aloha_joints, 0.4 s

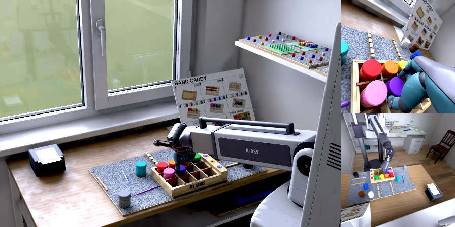R joints 2 73 85 -37 -58 74, 660 -104 70, 0 0 -100, 50 -87 0, 23, tips 13 16 122, 15 75 123, 7 32 69, -8 29 64, -17 31 56. Torso joints 691. Base. Camera -386 1012 1000, 64 -65 -41, -70 -71 3
[0.031, 1.281, 0.085, -0.646, -1.006, 1.294, 0.25, 0.013, 0.016, 0.122, 0.015, 0.075, 0.123, 0.007, 0.032, 0.069, -0.008, 0.029, 0.064, -0.017, 0.031, 0.056, 0.691, 0.000, 0.000, 0.000]

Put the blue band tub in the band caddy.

[0.039, 1.320, 0.080, -0.630, -1.033, 1.259, 0.34, 0.014, 0.012, 0.122, 0.014, 0.082, 0.123, 0.006, 0.035, 0.084, -0.008, 0.029, 0.074, -0.017, 0.031, 0.065, 0.691, 0.000, 0.000, 0.000]
